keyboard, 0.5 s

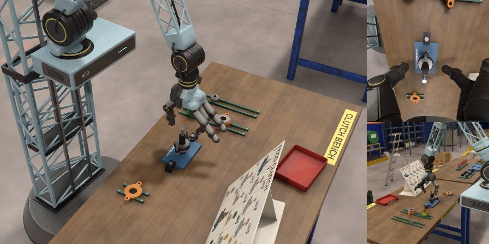R 29 1133 1317, 1 100 0, 89 -1 -47, 82, tips 0 -60 176, 30 125 157, 0 45 175, -30 124 157. Base. Camera 1256, 1 65 76, 100 -1 0

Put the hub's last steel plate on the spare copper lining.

> a12 f39 s13 x28 thumb 0 14 -10 middle 0 -7 -10
